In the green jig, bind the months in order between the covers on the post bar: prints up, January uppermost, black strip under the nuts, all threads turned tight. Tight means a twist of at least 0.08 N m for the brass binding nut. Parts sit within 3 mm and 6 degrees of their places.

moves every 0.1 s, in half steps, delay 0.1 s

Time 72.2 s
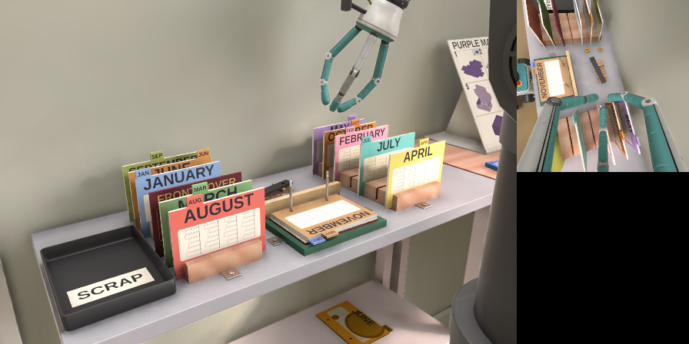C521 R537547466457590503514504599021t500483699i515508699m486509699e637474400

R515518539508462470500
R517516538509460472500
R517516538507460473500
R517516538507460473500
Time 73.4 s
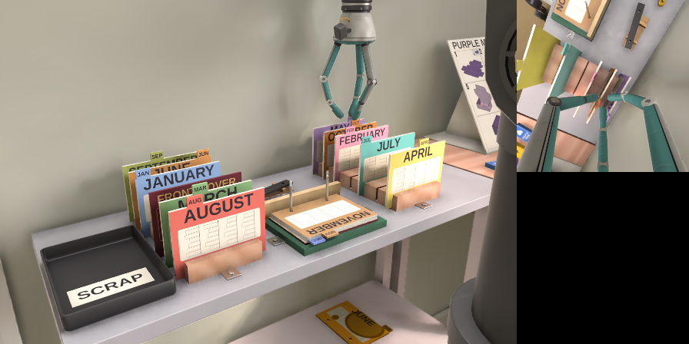C521 R549556486499600499450500586021t500483699i515508699m486509699e609473415

hold
hold
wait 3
R499496494
hold
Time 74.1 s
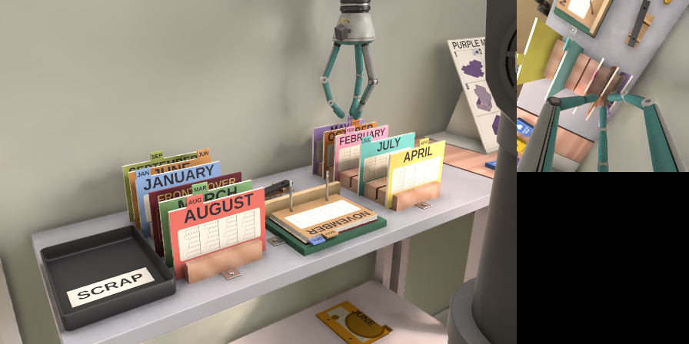C521 R549556486500600500448500585021t500483699i515508699m486509699e608473415

hold
hold
hold
R500508496
R500522496
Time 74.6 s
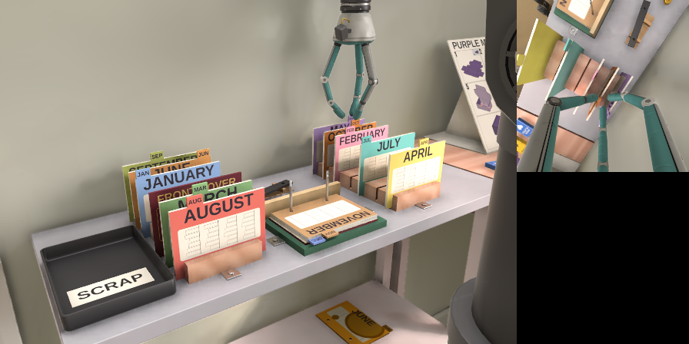C521 R549556486500600500448500585021t500483699i515508699m486509699e608473415

R500534496
R500540496t500503500i498499500m501499500
R498538496t500505500i496498500m503498500
R498532496t500505500
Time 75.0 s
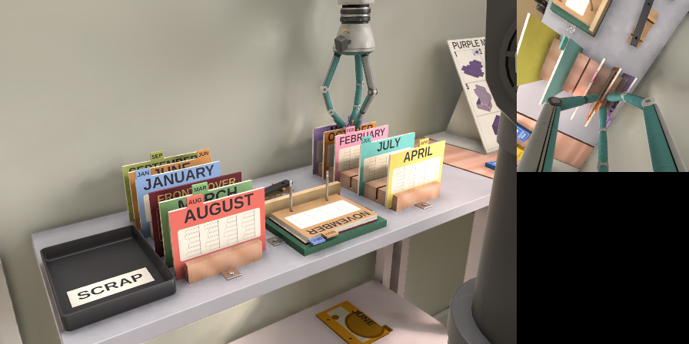C521 R549562486500600500448500585019t500485699i514508699m486508699e607475415

R498518496t500505500i496498500m503498500
Rt500505500i496498500m503498500
R501500497t500505500i496498500m503498500
Rt500501500i500499500m503498500
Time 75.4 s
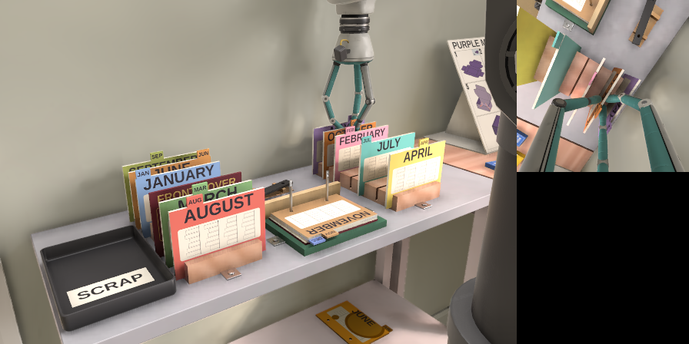C521 R549565486500600500448500585008t500491700i509506699m490506699e606477414

Rt500499500i501500500m504498500
Rm504497500
Rm504497500
R498494496m504497500
R498474496t500502500i499499500m501499500
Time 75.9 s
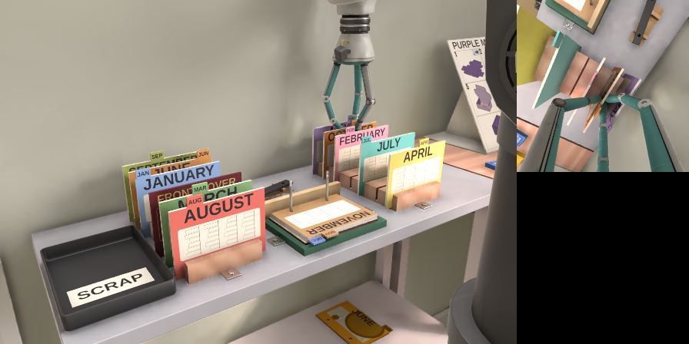C521 R549565486500600500448500585007t500490700i510506700m494504700e606477414

R499448498t500509497i491494497m509494496
R499412498t500516493i482489492m517489491e519466513
R498386496t500520491i478487489m523485487e523456516
R498368496
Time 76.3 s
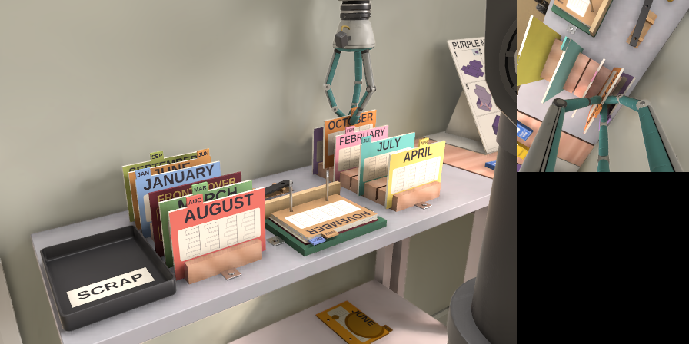C521 R549556486500600500448500585001t500492699i506504698m497504699e608474415

R499368494497502503500i480487490m521484488
R499378492494506507500i479487490
R496396486490512513500m520484489
R494420481486518522500
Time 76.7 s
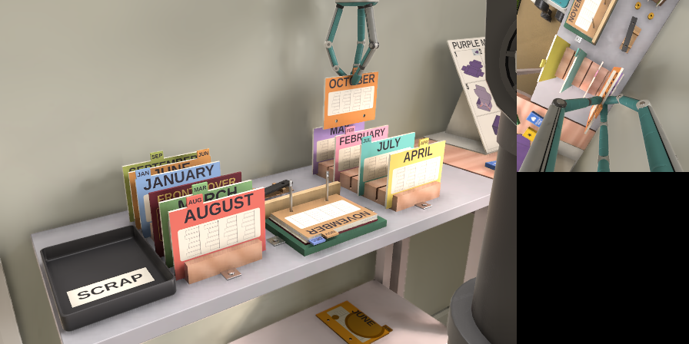C521 R549536485498600499450500586000t500493699i505504698m497504699e612467417

R491438475482524528500
R491454471482528532500
R491462469480530533500
R492470467480530533500
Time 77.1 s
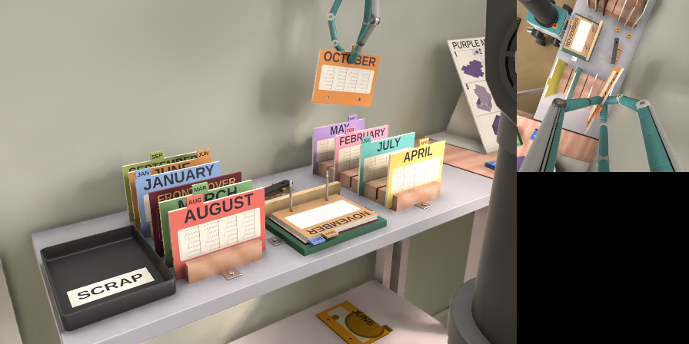C521 R546525481481598491462501592000t500493699i505504698m497504699e617464416

R490474467478530534500
R490482467477530532500
R490486467477530532500e549502473
R489492466479530531500
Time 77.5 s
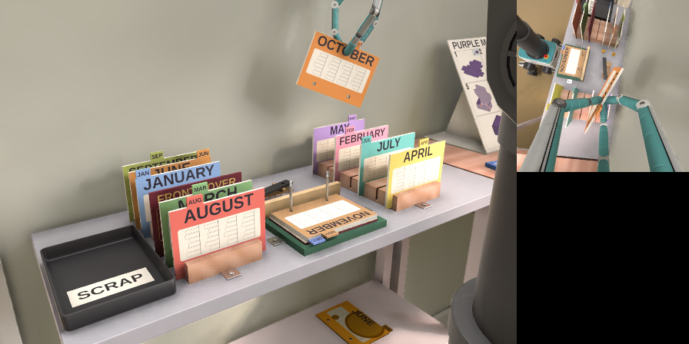C521 R543521476461591485478507597000t500493699i505504698m497504699e625465413

R491496465480530533500
R490502463480530533500
R490506463477530532500
R489510461477530532500
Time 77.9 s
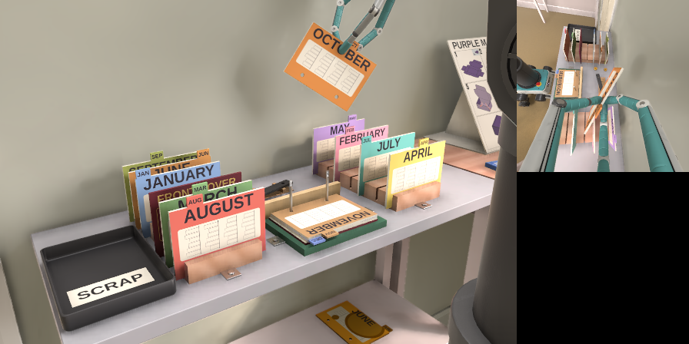C521 R540521470442580483493516598000t500493699i505504698m497504699e634465407

R489514461476532530500
R488518459476532530500
R489522457476532530500
R489524457476530530500
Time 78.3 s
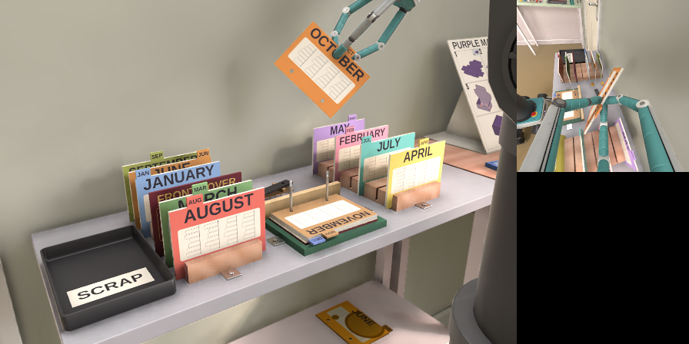C521 R537523464426565485507529595000t500493699i505504698m497504699e643467400

R489528457476530530500
R489530457478532530500
R489534457478532530500
R490536454477532528500
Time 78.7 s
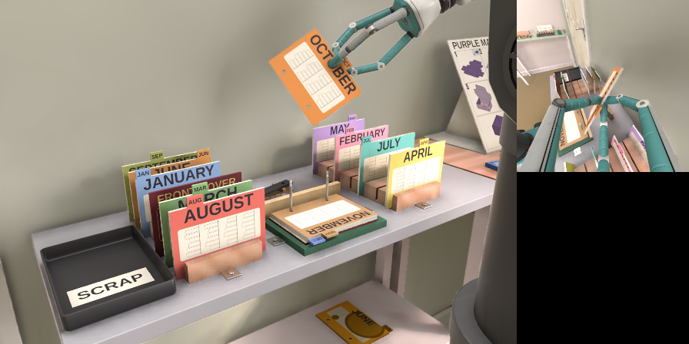C521 R535527458414550492518544588000t500493699i505504698m497504699e650468392

R490538452476532528500
R490540452476532528500
R489542450476532528500t500518493m520483489
R491542451476532528500
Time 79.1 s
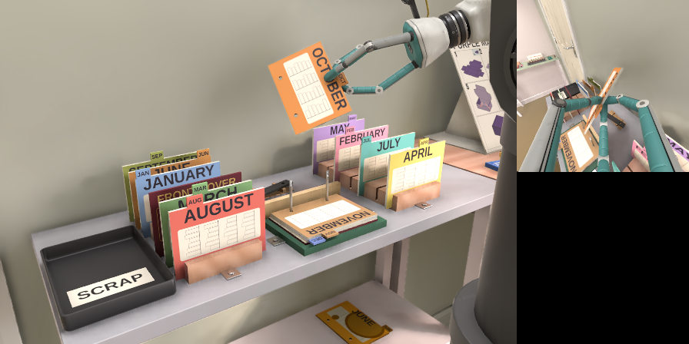C521 R532533451406534504524559577000t500493699i505504698m497504699e654472384

R491542449475532527500
R491542449475534527500e499576409
R492544449477534526500e491584397
R494544448477534526500e483588385
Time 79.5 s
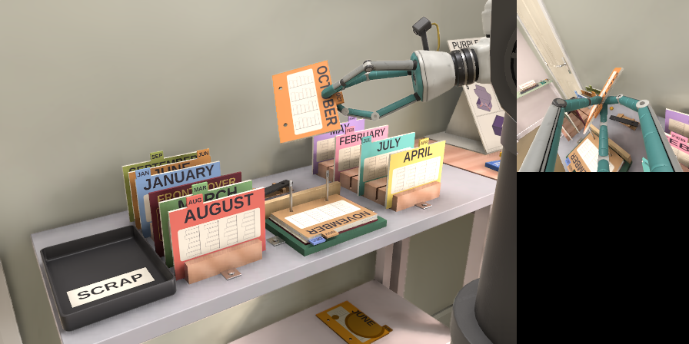C521 R531539444404521518527573562000t500493699i505504698m497504699e656482372

R494544448476534524500e474590374
R494542448476534524500e466584371
R494542448476536524500e459576369
R495542450476536524500e449570363
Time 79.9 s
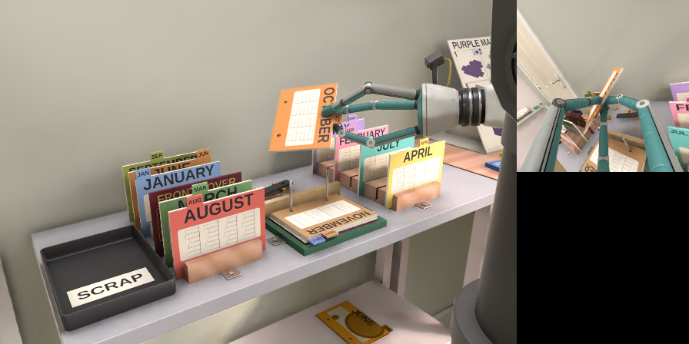C521 R530547436408509537526586544000t500493699i505504698m497504699e650499347

R496540447475536522500e441564358
R496538447475538522500e435554360
R498536446477538521500e433542366
R499536448476538520500e429532370
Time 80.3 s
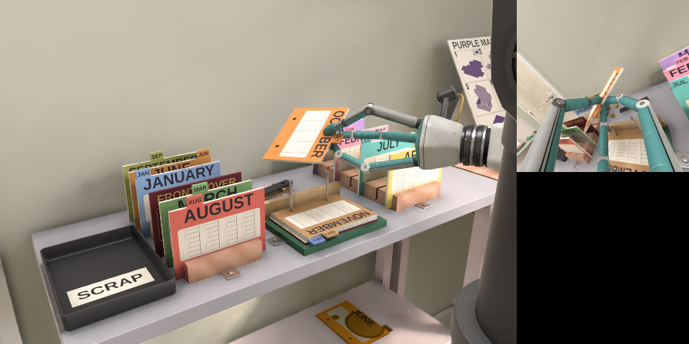C521 R530553430415505553522594527000t500493699i505504698m497504699e643507330

R499534448476538520500e416528367
R499532448476538520500e404520363
R500528447478540519500e398512366
R501526449479540516500e396500376
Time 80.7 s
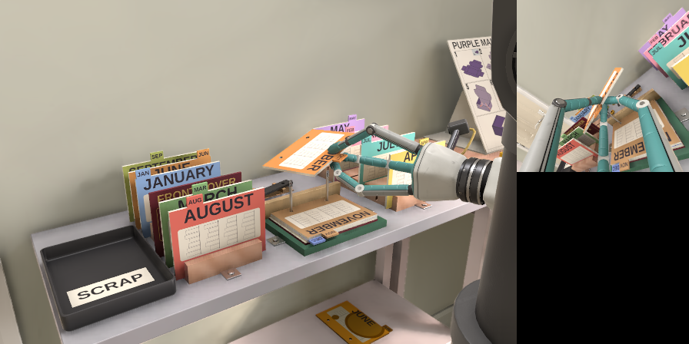C521 R531559422428504569515598510000t500493699i505504698m497504699e629512307

R502524451479538516500e399492387
R502520460482532513500
R501514467485526511500
R500508480
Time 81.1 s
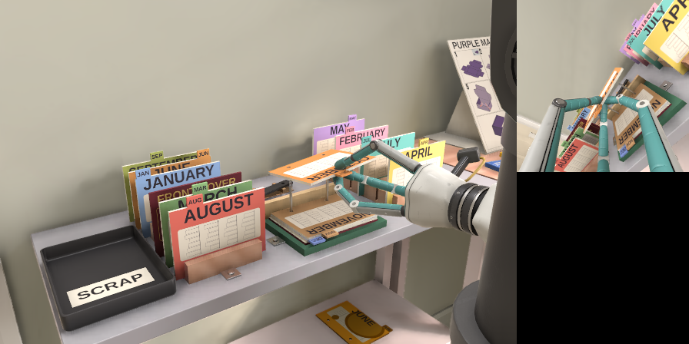C521 R532563416444507582507600496000t500493699i505504698m497504699e612511288

R500504491495508504500
hold
hold
Rm519482489
